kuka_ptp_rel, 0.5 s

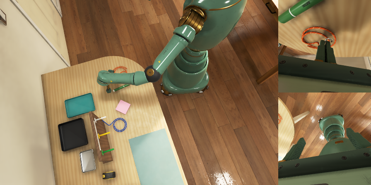R joints 122 2 -86 96 -100 112 -122, 342 65 383, 0 0 -100, 0 -100 0, 110. L joints 31 65 -32 60 130 -94 -74, 418 526 45, 9 -46 -88, 98 18 1, 2. Torso joints 353. Base. Camera -19 917 1229, 19 -28 -94, -90 -43 -5

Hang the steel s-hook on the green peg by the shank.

L: PTP_REL {A1 0.39, A2 2.15, A3 0.37, A4 2.43, A5 2.21, A6 -1.95, A7 2.68}
L: GRIP(0.0)
